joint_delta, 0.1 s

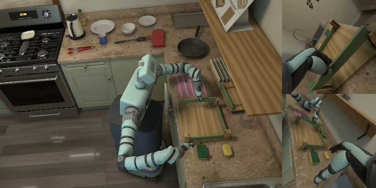R joints 34 91 4 98 153 -91 -8, 450 -353 1142, 11 19 -98, 51 83 22, 81, tips 13 -10 103, 18 89 104, 3 90 105. L joints 53 55 -18 127 108 -105 32, 446 151 1026, 18 6 -98, -44 90 -2, 3, tips 14 -30 105, 19 -44 106, 4 -46 105. Torso joints 221. Base. Camera 508 -1023 2421, -27 60 -76, 94 34 -7

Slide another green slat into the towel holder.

Rt500500500i500500500m500500500 L490492502501491498496497t505477491i497517492m500506497 B500500500
